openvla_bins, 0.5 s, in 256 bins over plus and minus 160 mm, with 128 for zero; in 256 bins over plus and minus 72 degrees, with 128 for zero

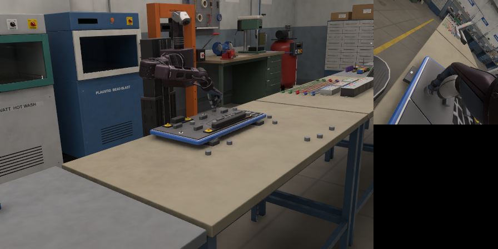R 144 -95 1862, 3 97 25, 77 -18 61, 0, tips 12 35 105, 20 39 105, 5 41 105, -8 34 52, -18 33 47. Base. Camera 468, -3 -96 -26

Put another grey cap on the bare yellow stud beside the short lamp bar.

164 103 119 128 133 130 122 127 105 130 129 151 130 129 148 129 128 128 130 128 128 130 128 128 128
